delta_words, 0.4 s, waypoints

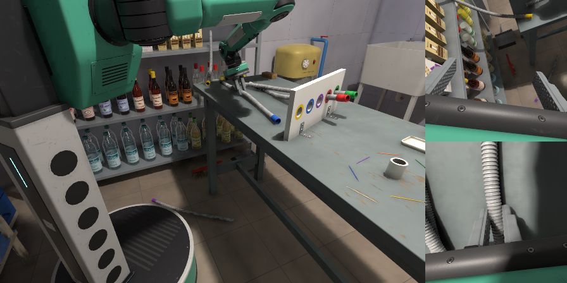R 131 327 1052, 30 94 -19, -90 21 -38, 18. L -461 -73 1251, 66 68 32, 3 40 -91, 110. Camera 1148, -2 50 87, 100 3 0

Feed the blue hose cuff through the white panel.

R up 4 near 1 open 16 L right 0 tipaway 0
